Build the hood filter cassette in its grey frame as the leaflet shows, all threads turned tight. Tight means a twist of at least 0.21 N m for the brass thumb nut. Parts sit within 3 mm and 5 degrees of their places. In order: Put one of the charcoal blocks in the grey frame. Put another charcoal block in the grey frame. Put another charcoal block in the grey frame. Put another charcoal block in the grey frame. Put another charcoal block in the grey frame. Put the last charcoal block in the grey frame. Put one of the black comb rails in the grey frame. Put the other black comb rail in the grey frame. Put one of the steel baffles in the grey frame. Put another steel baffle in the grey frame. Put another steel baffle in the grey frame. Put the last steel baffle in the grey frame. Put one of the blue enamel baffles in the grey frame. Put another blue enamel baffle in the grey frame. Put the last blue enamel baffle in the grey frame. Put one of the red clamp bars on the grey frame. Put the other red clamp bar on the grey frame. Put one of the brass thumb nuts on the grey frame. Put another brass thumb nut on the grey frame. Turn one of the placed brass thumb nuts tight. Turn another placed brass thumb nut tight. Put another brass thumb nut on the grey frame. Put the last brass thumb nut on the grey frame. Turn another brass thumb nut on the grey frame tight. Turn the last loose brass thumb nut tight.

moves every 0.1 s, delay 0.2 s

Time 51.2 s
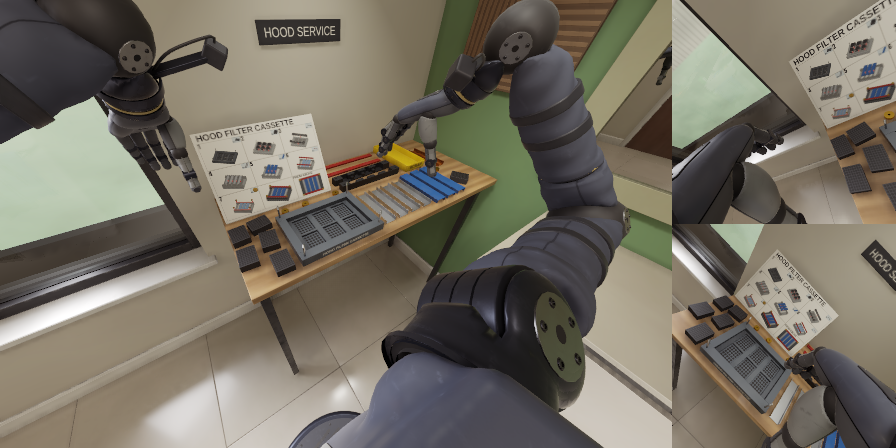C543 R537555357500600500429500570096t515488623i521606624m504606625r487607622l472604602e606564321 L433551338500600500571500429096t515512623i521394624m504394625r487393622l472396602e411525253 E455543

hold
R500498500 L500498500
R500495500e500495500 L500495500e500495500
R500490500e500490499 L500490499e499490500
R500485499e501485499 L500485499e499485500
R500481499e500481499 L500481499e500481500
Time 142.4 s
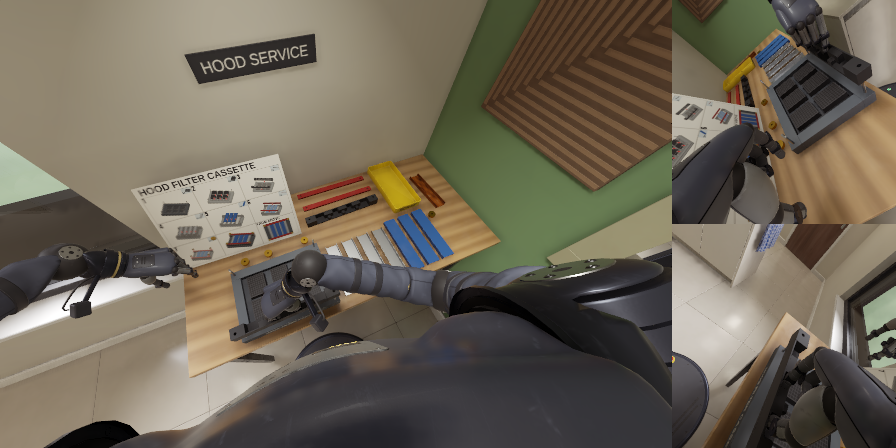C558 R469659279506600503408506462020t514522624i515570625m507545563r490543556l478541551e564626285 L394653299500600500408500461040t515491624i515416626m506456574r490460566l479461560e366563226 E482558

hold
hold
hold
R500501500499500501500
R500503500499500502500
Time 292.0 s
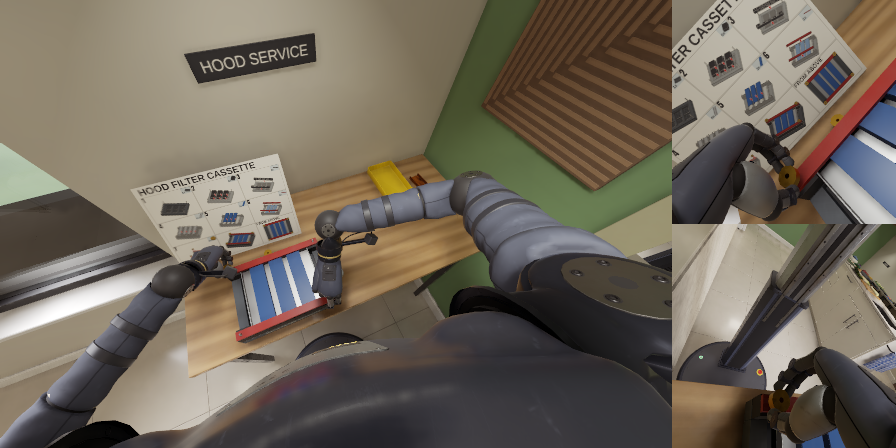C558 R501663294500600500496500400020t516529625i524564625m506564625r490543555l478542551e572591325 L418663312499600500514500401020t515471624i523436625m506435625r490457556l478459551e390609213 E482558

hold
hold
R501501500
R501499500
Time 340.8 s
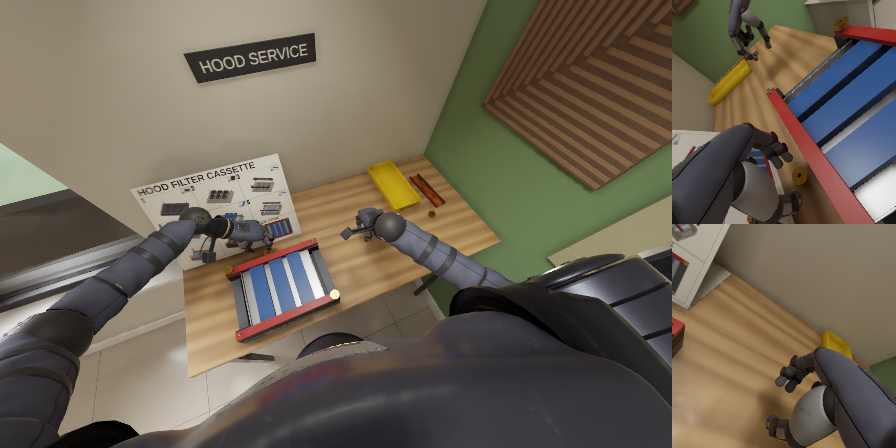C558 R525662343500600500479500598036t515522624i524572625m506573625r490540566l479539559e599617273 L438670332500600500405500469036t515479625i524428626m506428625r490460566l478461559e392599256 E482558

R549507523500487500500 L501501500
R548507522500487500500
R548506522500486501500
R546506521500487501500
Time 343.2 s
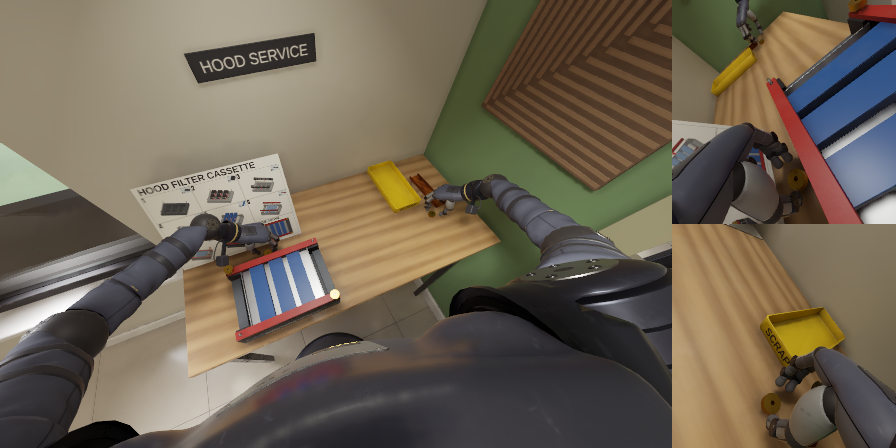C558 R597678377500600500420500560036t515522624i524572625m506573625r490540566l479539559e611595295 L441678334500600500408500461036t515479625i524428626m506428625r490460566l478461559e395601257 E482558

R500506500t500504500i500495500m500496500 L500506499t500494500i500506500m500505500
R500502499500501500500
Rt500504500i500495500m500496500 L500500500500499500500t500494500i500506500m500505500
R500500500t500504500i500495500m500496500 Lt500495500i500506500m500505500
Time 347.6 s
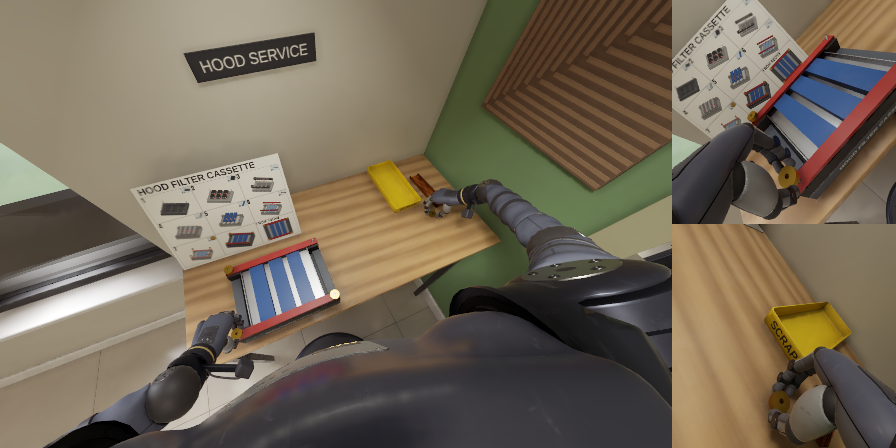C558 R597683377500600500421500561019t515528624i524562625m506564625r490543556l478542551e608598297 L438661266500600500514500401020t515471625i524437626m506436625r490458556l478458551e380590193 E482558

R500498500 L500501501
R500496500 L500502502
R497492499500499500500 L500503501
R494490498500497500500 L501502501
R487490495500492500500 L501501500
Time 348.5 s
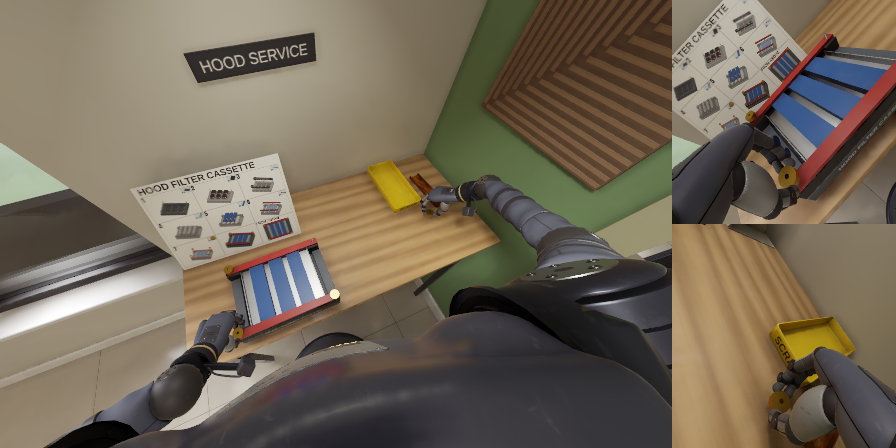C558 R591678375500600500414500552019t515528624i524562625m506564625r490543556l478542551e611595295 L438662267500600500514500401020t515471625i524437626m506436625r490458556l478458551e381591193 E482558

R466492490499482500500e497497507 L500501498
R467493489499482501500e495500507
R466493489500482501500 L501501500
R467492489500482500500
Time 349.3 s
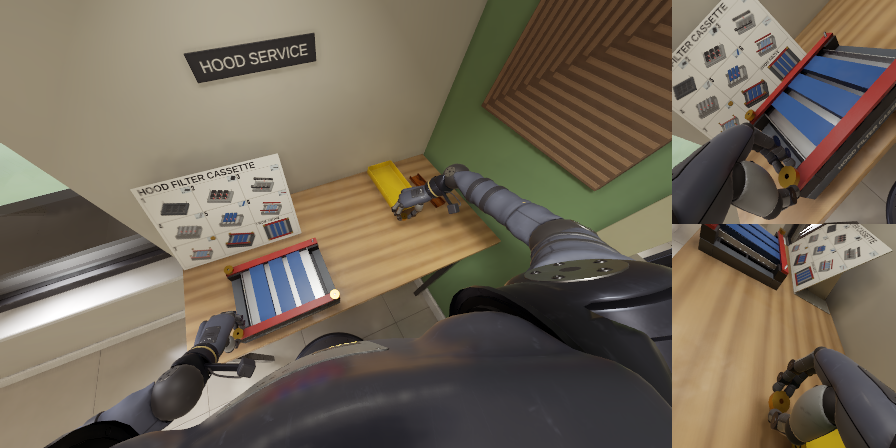C558 R562671366500600500400500500019t515528624i524562625m506564625r490543556l478542551e608595299 L438663267500600500514500401020t515471625i524437626m506436625r490458556l478458551e381591193 E482558

R466492489499482501500i498493498
R467492490499482501500
R467493489500482500500
R467493489500482500500
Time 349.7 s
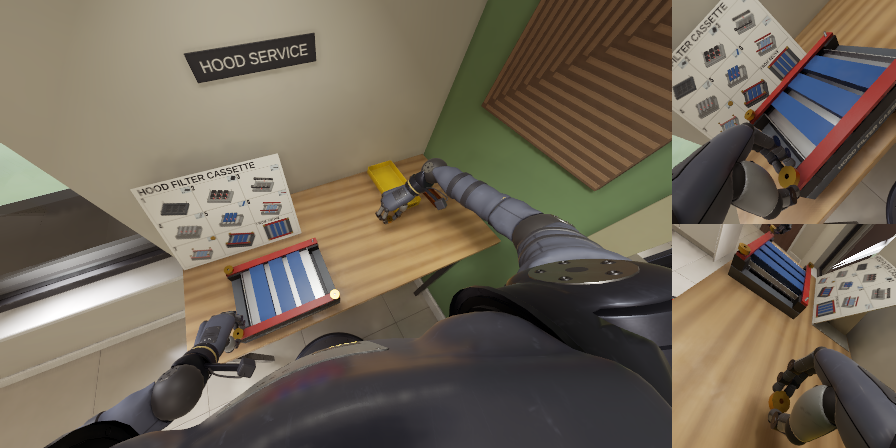C558 R547668361500600500404500472019t515528624i524562625m506564625r490543556l478542551e602597304 L438663267500600500514500401020t515471625i524437626m506436625r490458556l478458551e381591193 E482558

R467492489500482500500
R467492489500482500500
R467492490500482500500e477500515
R466493490499482500500e475499516
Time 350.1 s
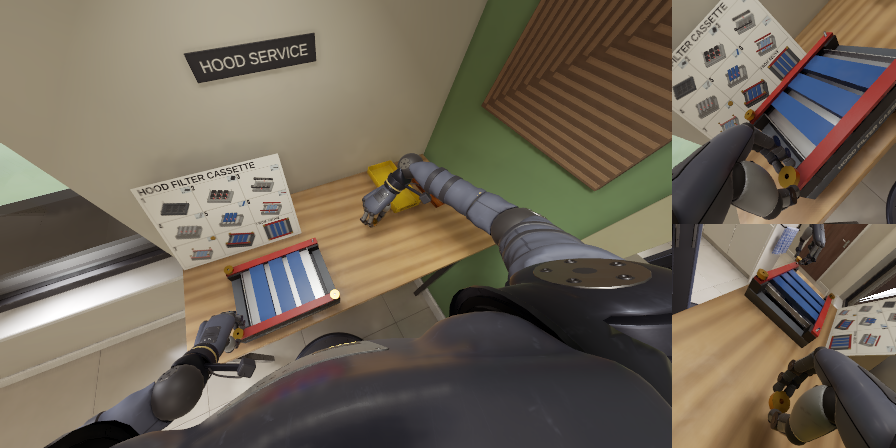C558 R533665356500600500415500447020t515528624i524562625m506564625r490543556l478542551e594599309 L438663267500600500514500401020t515471625i524437626m506436625r490458556l478458551e381591193 E482558

R467493489499482500500
R467493489500482500500
R467492490500482500500
R467492489500482500500
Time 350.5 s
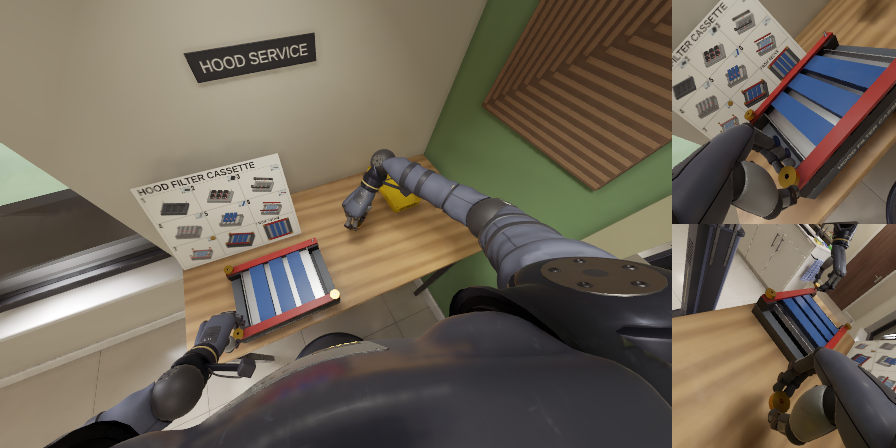C558 R518662351500600500433500425020t515528624i524562625m506564625r490543556l478542551e583600315 L438663267500600500514500401020t515471625i524437626m506436625r490458556l478458551e381591193 E482558

R467492489500482500500
R466492489500482500500
R466492489500482500500
R467493489500482500500
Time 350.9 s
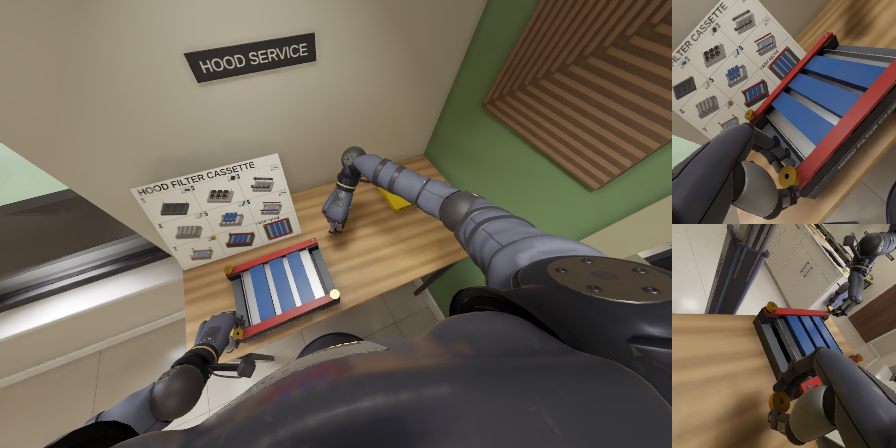C558 R505659347500600500454500411020t515528624i524562625m506564625r490543556l478542551e569600320 L438663267500600500514500401020t515471625i524437626m506436625r490458556l478458551e381591193 E482558

R468494489500483500500
R472497491500485500500 Lt503488497m500506497r500499499
R478501493500488500500e472491504
R486508495500492500500e481491504
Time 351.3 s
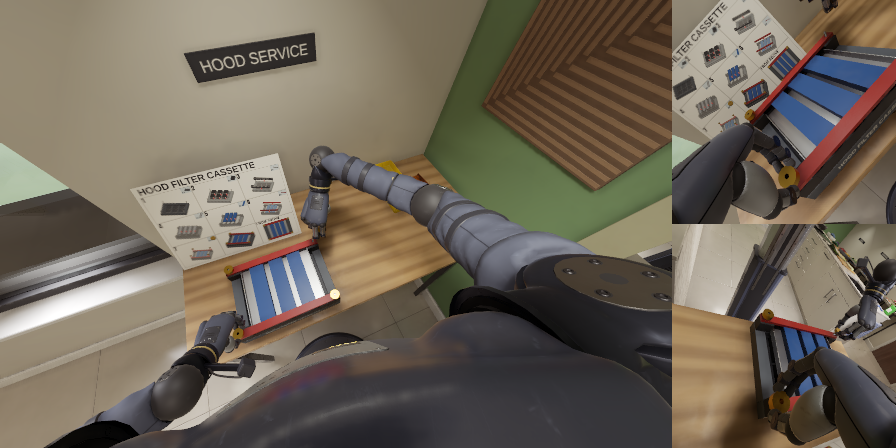C558 R489655341500600500483500401020t515528624i524562625m506564625r490543556l478542551e552598323 L438663267500600500514500401020t515471625i524437626m506436625r490458556l478458551e381591193 E482558

R493513498500496500500e488496501
R498513499
R500509500
R500505500
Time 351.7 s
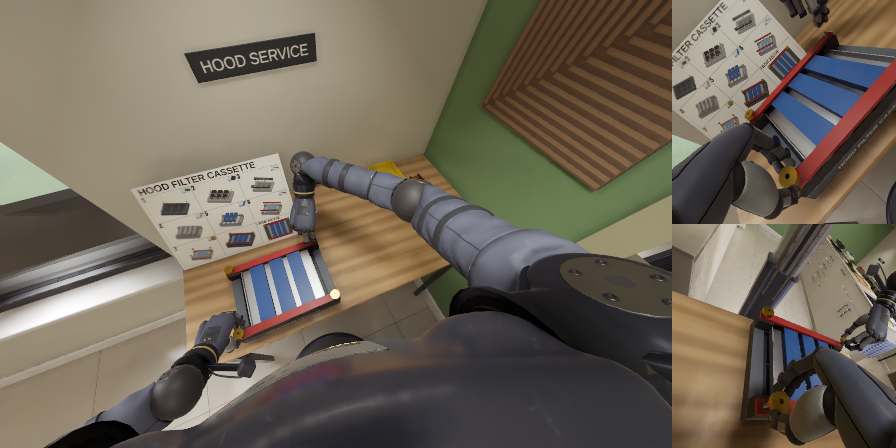C558 R482659339501600500496500400020t515528624i524562625m506564625r490543556l478542551e543595324 L438663267500600500514500401020t517471625i524437626m507436625r490457556l478458551e381591193 E482558

hold
Lt500487497
hold
R501500500
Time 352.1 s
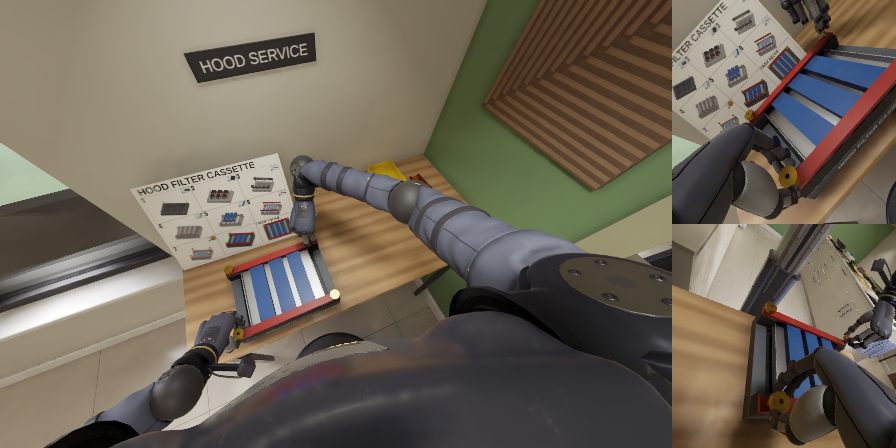C558 R482661339500600500496500400020t515528624i524562625m506564625r490543556l478542551e542596323 L438663267500600500514500401020t517471625i524437626m507436625r490457556l478458551e381591193 E482558

R502501499
R503503498t500511498
R502503499
R501502500
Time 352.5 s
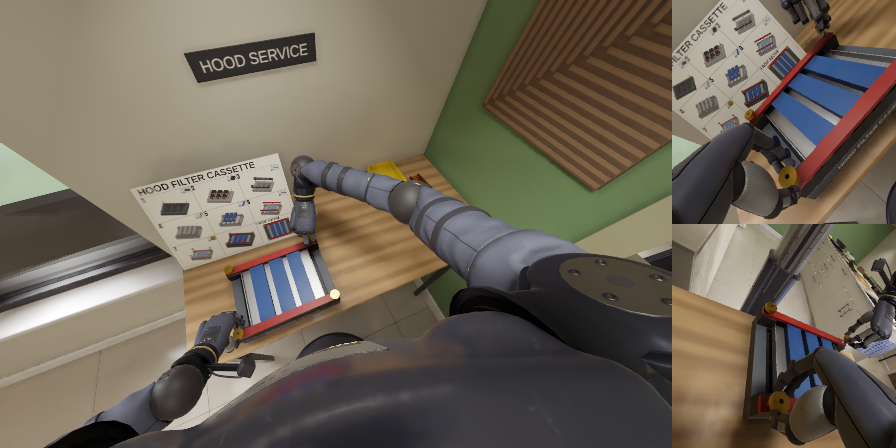C558 R482661339500600500496500400020t515528624i524562625m506564625r490543556l478542551e542596323 L438663267500600500514500401020t516472625i524437626m507436625r490457556l478458551e381591193 E482558

R500501500
R499501500
hold
R499501499
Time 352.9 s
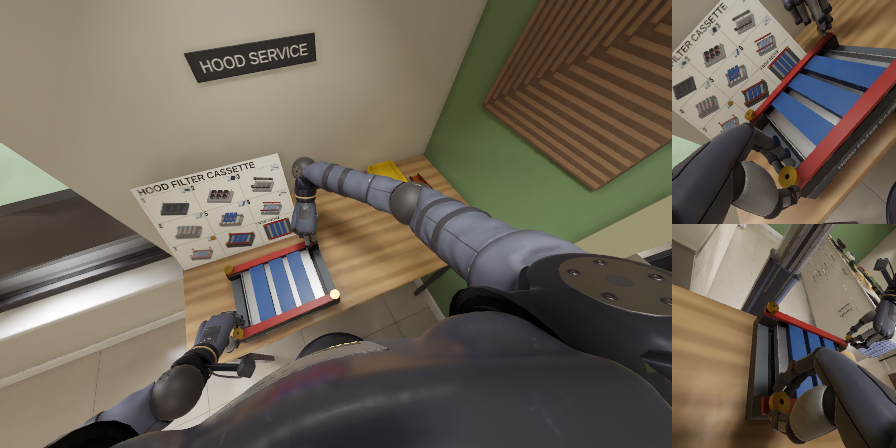C558 R482662339500600500496500400020t514528625i524561625m506564625r490543556l478542551e542596323 L438663267500600500514500401020t515472625i524437626m507436625r490457556l478458551e381591193 E482558

hold
R500501498
R501502499t502512497i499494498
hold
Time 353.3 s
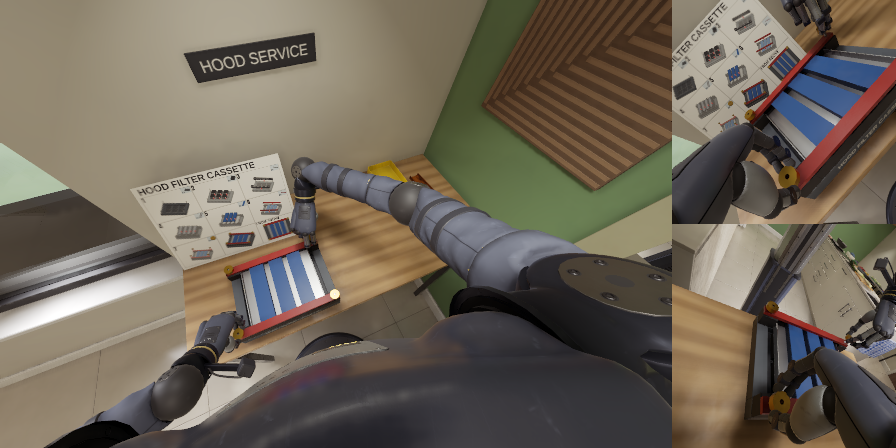C558 R482663339500600500496500400020t514528625i524561625m506564625r490543556l478542551e542596323 L438663267500600500514500401020t515472625i524437626m507436625r490457556l478458551e381591193 E482558

hold
R500501500 Lm499505499
hold
R500500500
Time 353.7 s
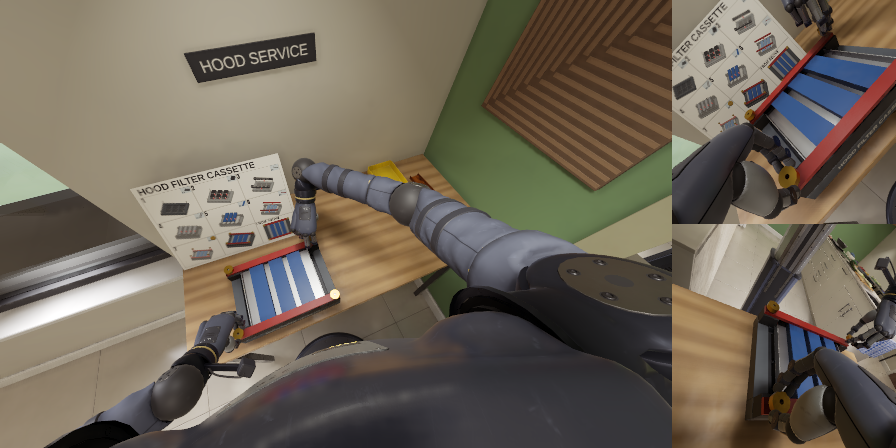C558 R482663338500600500496500400020t514528625i524561625m506564625r490543556l478542551e542597323 L438663267500600500514500401020t515472625i524437626m507436625r490457556l478458551e381591193 E482558

hold
hold
R500501501 L500501501
R500502501 L500502501
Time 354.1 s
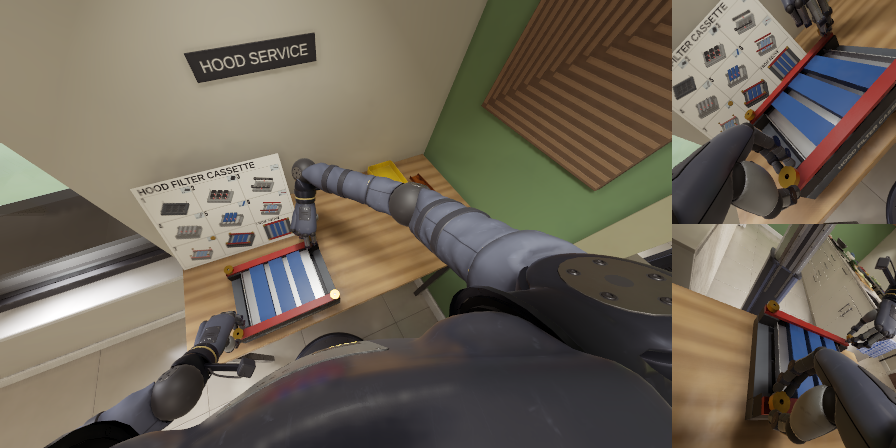C558 R482664339500600500496500400020t514528625i524561625m506564625r490543556l478542551e542597323 L438663267500600500514500401020t515471625i524437626m506436625r490457556l478458551e381591193 E482558

R500503500 L500503500
R500503500 L499503500
R500503501 L500503501
R500501501500501500500 L500501501500502500500
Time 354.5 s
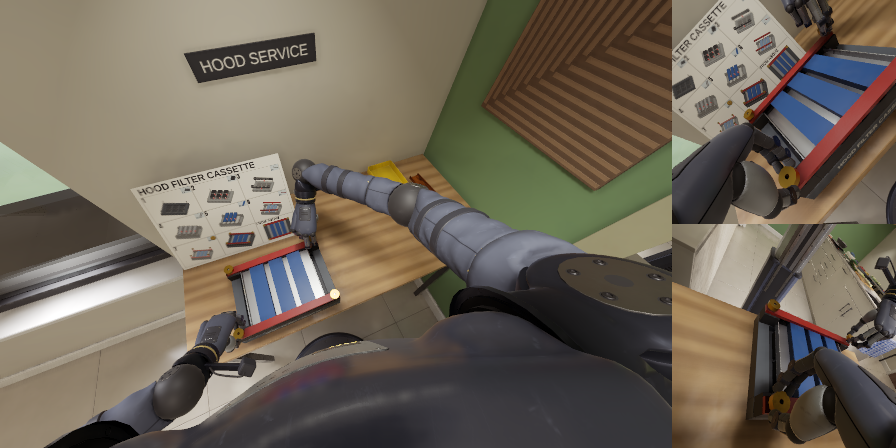C558 R482665339500600500496500400020t515528625i524562625m506564625r490543556l478542551e542597323 L437664267500600500514500401020t515472625i524437626m506436625r490457556l478458551e381591193 E482558

R500501501500510500500t503511497 L499500501500511500500
R500501501500522500500 L499501501500523500500
R500501501500534500500 L500501501500535500500
R500501501500542500500 L500501501499544500500
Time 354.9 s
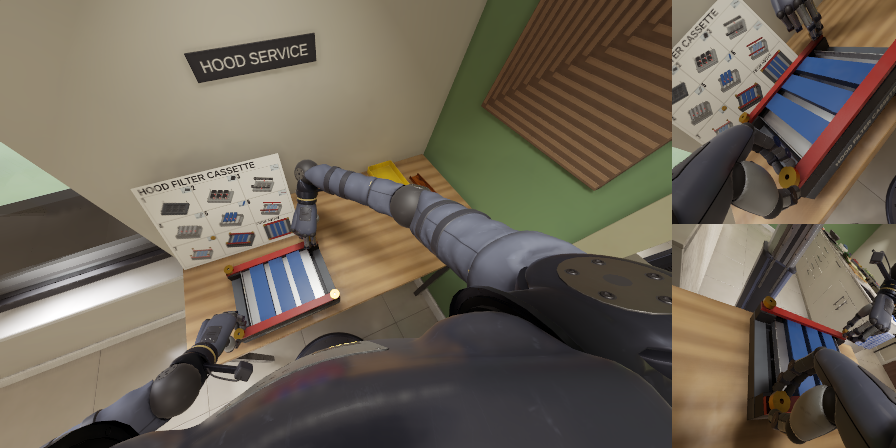C558 R482665339500600500485500401019t515529624i524562625m506565625r490543556l478542551e543598323 L438665267500600500502500400020t516472625i524438626m506437625r490457556l478458551e380590194 E482558

R501501501500539501500 L500501501500541499500
R501501501500532501500e533508490 L499500501500534499500t500487496m500504498
R501501501500528500500 L499500501500530499500
R501501501500528500500 L500501501500529499500
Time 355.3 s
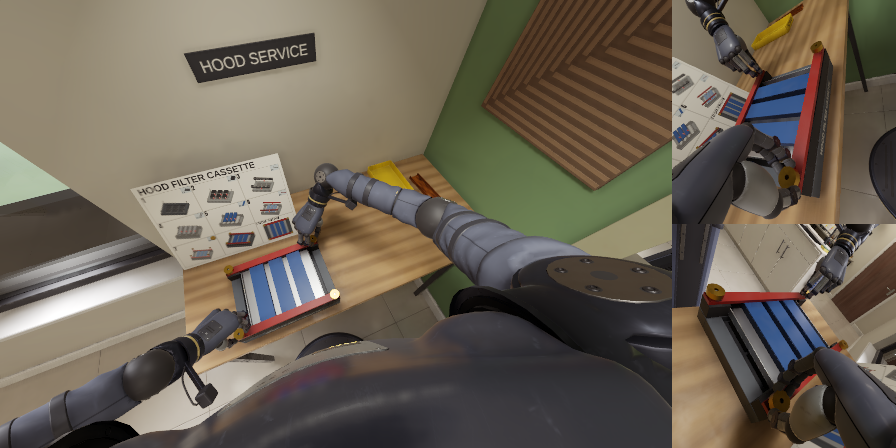C558 R482665339500600500435500424019t516529624i524562625m506565625r490543556l478542551e558604319 L438665267500600500446500416019t516472625i524438626m506437625r490457556l478458551e372578200 E482558

R501501501500528500500 L500500501500528500500
R501501501501527500500t501510498 L500500501500528500500e494491527
R501501501501526500500 L500500502500528500500
R501501501500529500500 L499500502500531500500t499487497
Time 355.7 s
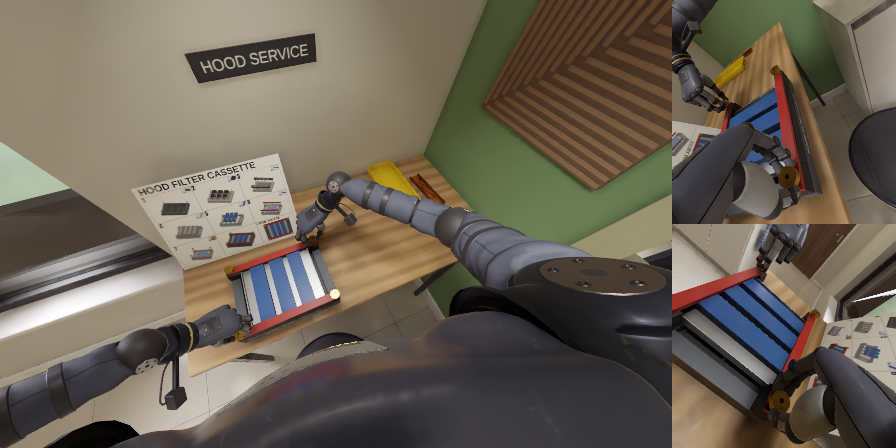C558 R482665339500600500409500458019t516529624i524563625m506565625r490543556l478542551e569607314 L438665267500600500416500446019t516472625i524438626m506437625r490457556l478458551e369573209 E482558

R501501501500535500500 L500500501500538500500
R501501501500540500500 L500500502500543500500
R501501501500544500500 L500500502499547500500
R501501501500548499500 L501500502499550500500e509512543
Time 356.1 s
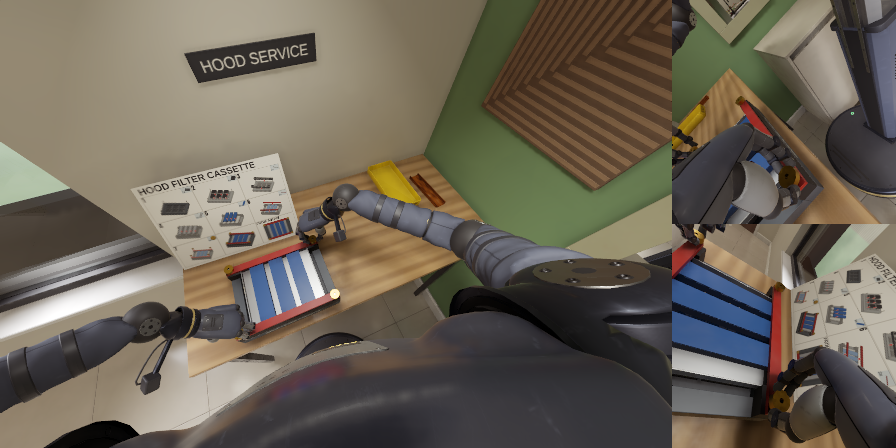C558 R482665339500600500400500505019t515529624i524563625m506565625r490543556l478542551e577610308 L437665267499600501400499494019t516471625i524437626m506436625r490457556l478458551e368572220 E482558

R501501501500550499500e482531457 L501500502500552500500
R501501501500551500500 L501500501500553500500
R501501501501551500500 L501500501500554500500e518508548
R502501501501551499500e457519469 L501500501499553500500
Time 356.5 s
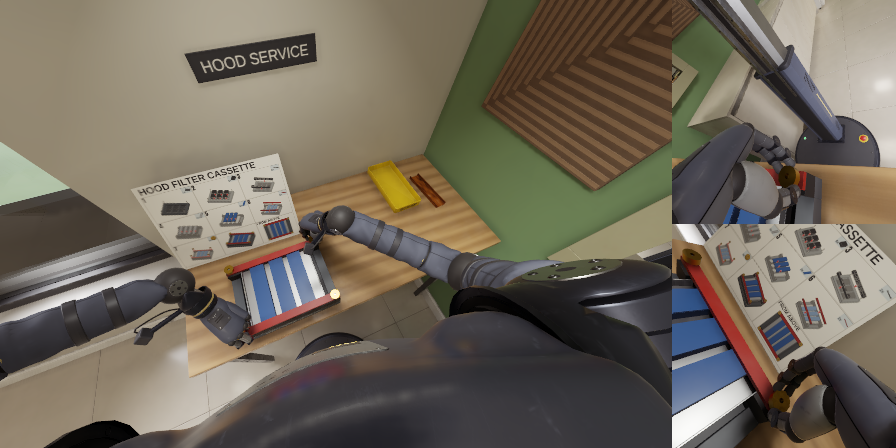C558 R482665338500600499429500570019t516529625i524563626m506565625r490543556l478542551e576621293 L438665267500600501423500564019t516471625i524437626m506436625r490457556l478458551e371577237 E482558

R502501501500551499500e456510483 L501500501499545501500t498488496i498508497
R501501501500551499500 L501500501500534501500
R501501500501543499500 L501499501500520501500
R501500499501531499500t499511497m499496499e467500493
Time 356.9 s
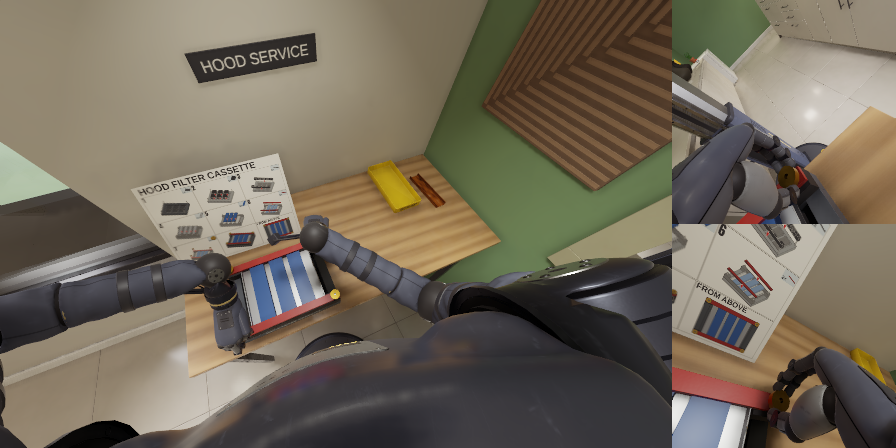C558 R482665339499600499488500599019t516529625i524563626m506565625r490543556l478542551e558629279 L438665267500600500477500597019t515471625i524437626m506436625r490457556l478458551e379580255 E482558

R501501499500517499500
R502501500500506499500
hold
hold
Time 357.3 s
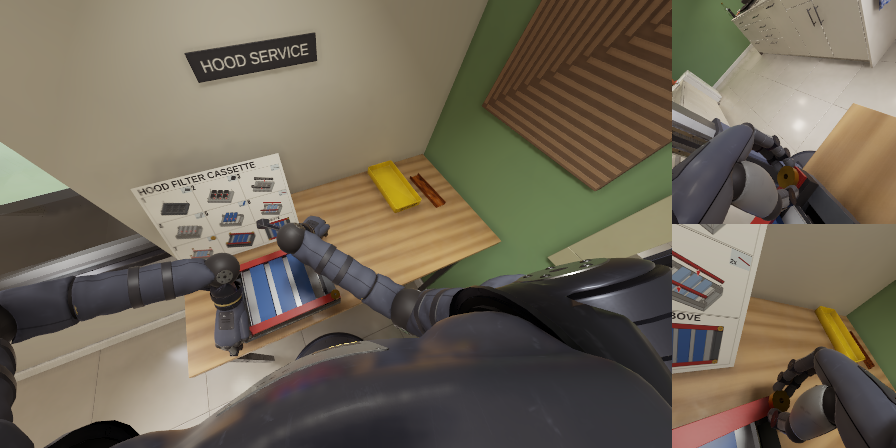C558 R482665338499600501538500593019t515529625i524563625m506565625r490543556l478542551e544629275 L438665267500600500495500600019t514471624i524437625m506435625r490457556l478458551e381580258 E482558

R502501500t500509497i499493498 Lt501490498i499507498
R501502500499497500500t500504499i500497499m500498499 L501499501500498500500t500496499i500503499m500502499
R502502500499487500500t500499500i500501500m500501500 L501499501500488500500t500501500i500499500m500499500
R502501500500475500500t500498500i500502500m500502500 L501500500500476500500t500502500i500498500m500498500
R501501500500460500500t499497500i499503500m500504500 L501500500500462500500t500503500i499497500m500498500
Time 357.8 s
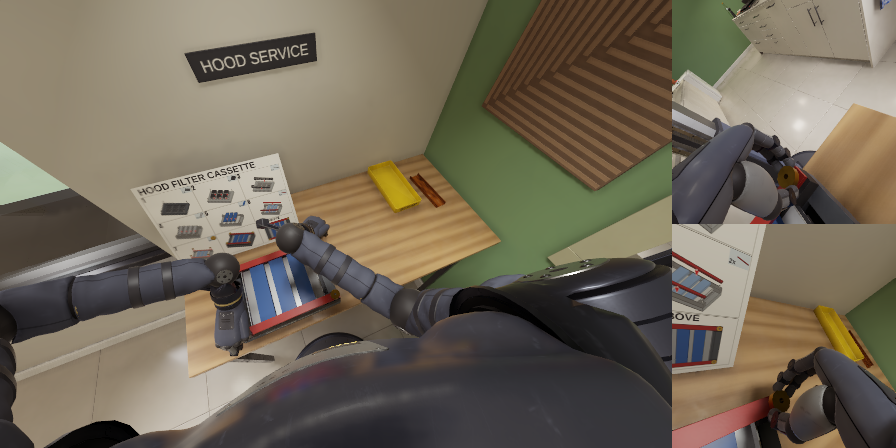C558 R482665339500600500537500593020t515529624i524562625m506565625r490543556l478542551e543629275 L438665267500600500493500600020t514471624i524437626m506435625r490457556l478458551e381580258 E482558

R500501501500449500500t499497500i500504500m500505500e555492523 L500500500500450500500t500504500i499496500m500497500e480493460
R500500500500444500500t499496500i499506500r500499504l500499503 L500500499501446500500t501504500i499495500m500497500r500501504l500501503
R500499500500443501500r500499503 L500500499501446500500
R500498500500443501500t500499500i500502500r500498507l501498506 L499500499500445499500i500498500r500502507l501502506
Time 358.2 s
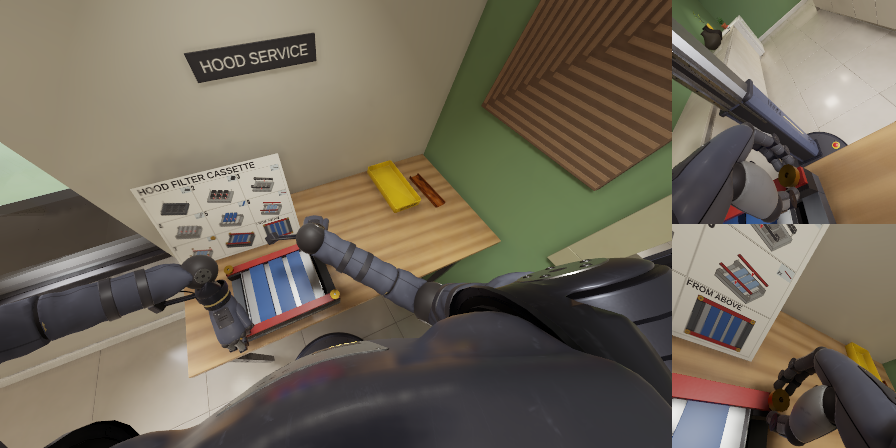C558 R482666339500600500494500600026t516526625i524566626m506567625r490543556l478542551e559628281 L438665267500600500451500587026t514473624i524433626m506432625r490457556l478458551e375579246 E482558

R500498499499444501500m501500500r500499504l500499503 L499500499500446499500
R500498500499450501500l500500503 L500500499501452500500r500499503l500500503e493486464
R500498502500457502500r500500502l500500502 L500500499501458500500r500500502l500500502
R500498502500461502500 L501500499500462500500r500500502l500500502
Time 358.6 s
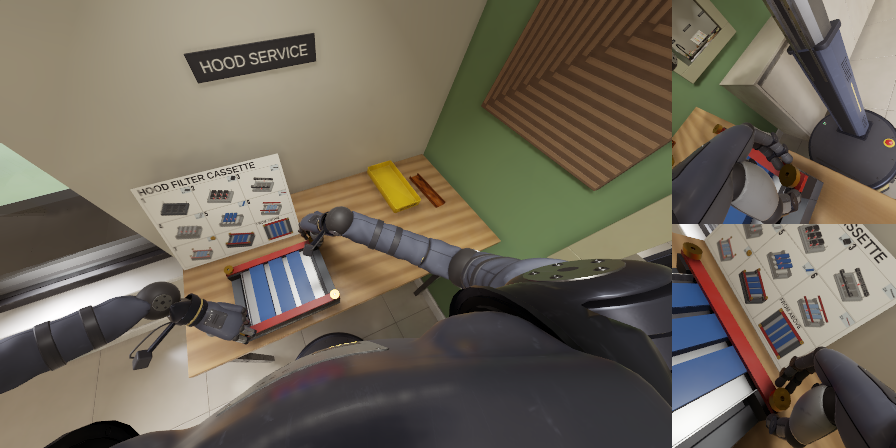C558 R482666338502600500422501563033t515523625i524571626m506570625r490541561l478540555e577617298 L437665267500600500403500522032t514477624i523429626m506430625r490459562l478460556e369575225 E482558

R500498501500465502500r500500502e496478527 L501500498500466500500r500501502e502501472
R500498501499469501500r500500502l501500501e491480524 L501499499500470499500e504507470
R500499500499471500500e488481523 L501500498500472500500
R499499500500471500500e484482521 L500500499500472500500r500500501
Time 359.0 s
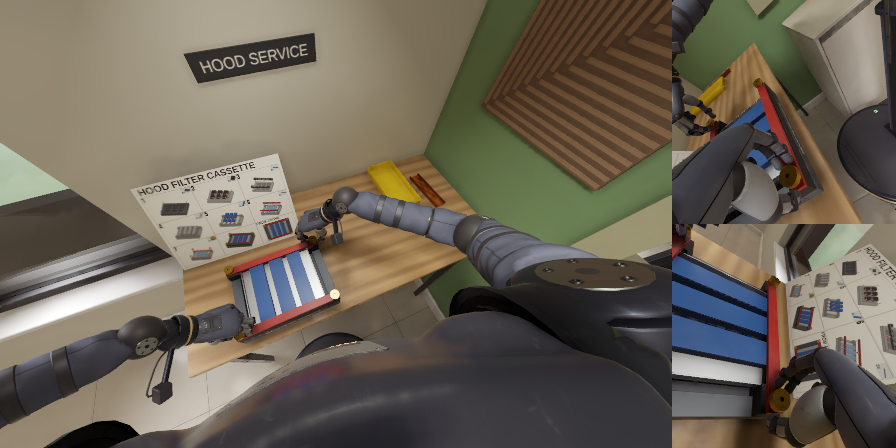C558 R482666338500600500400501498032t515523625i524570626m507570625r490541564l478540558e578606311 L437665267499600500411499455032t514477624i523429626m506430625r490459565l478461559e368572213 E482558

R500499501500471501500l500499501 L500500500500471500500
R500499501500470501500 L500500500500469501500
R500500500500469500500 L501500500501468501500e512518477
R500500500500462499500 L501500500501462500500
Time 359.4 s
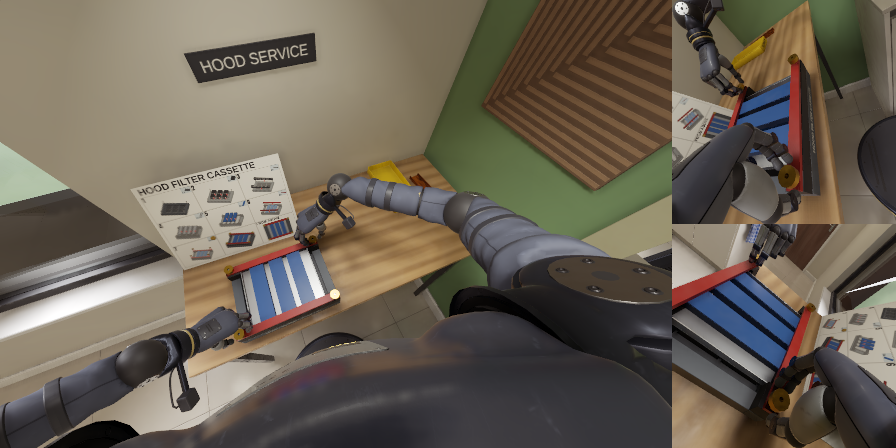C558 R482666339500600500411500455032t515523625i524570626m507570625r490541565l479540559e571599320 L437665266500600499437499422032t514477624i523429626m506430625r490459566l478461559e371575203 E482558

R500500500500453500500 L500501500500452500500
R499500500500447500500 L500501501500446501500
R499500500500445500500 L500500501500445501500
R499500500501445499500e445483502 L500500500500445501500
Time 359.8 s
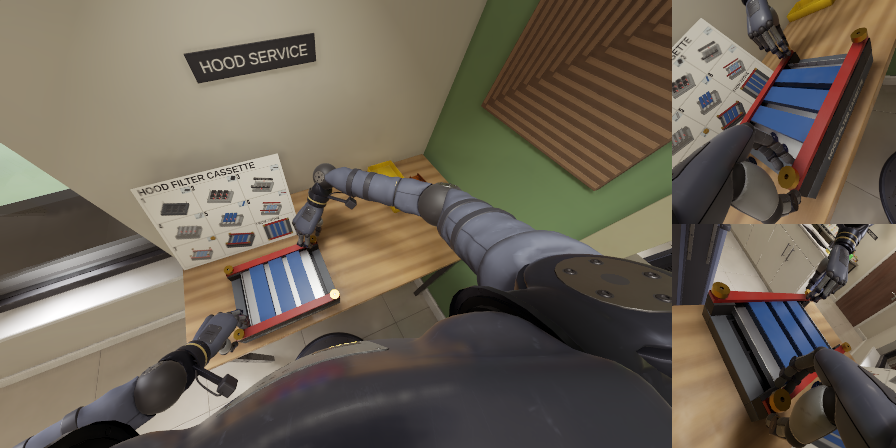C558 R482666339500600500451500413032t515523625i524570626m507570625r490541566l479539560e556597324 L438665267501600499492499400032t514477624i523429626m506430625r490459566l478461559e378586193 E482558

R500500500501445499500t500502500i500497500m500498500 L502500499500445501500t501499500i500503500m500502500
R501499501500453499500t500506500i500494500m500495500 L503500499500453501500t501495500i500506500m500505500e560547500
R501500500500464499500i500494500 L503501499499465500500i500506500
R500501501501479500500t500505500i500494500m500495500 L502501501499479500500t500496500i500506500m501505500
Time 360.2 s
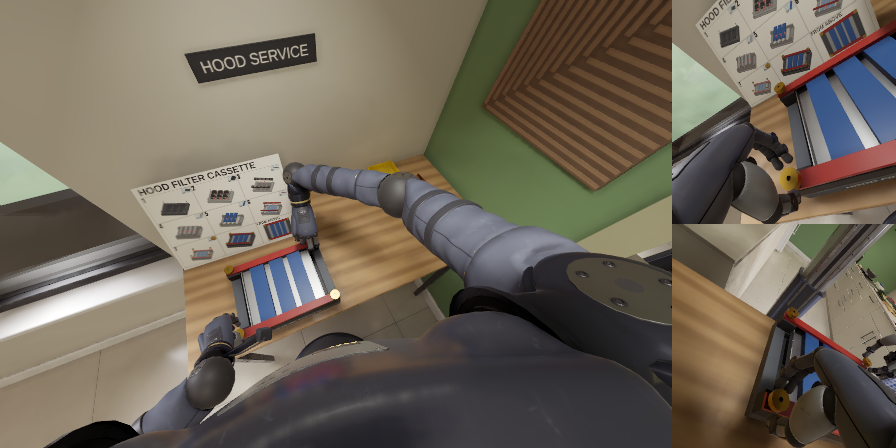C558 R482666339500600500531500405031t515523625i524570626m507570625r490541566l479539560e533591324 L437665267501600501568500427032t514477624i523430626m506430625r490459566l478461559e402610186 E482558

Rt499500500i500494500m500495500 Lt500501500i500507499m501505500
R500500500500507500500t500502500i499498500m500499500 L501500501499507500500t499500500i500502499m500501500
R500500500500520500500t500506498i499496498m500498499l500500499 L501500500500520500500t501494499i500503499m500501499r500500499
R500501501500535500500t501512497i499495498m499497498r500500497l501500498 L501501500500534500500t501490498i499505498m500503498r500500497l501500498
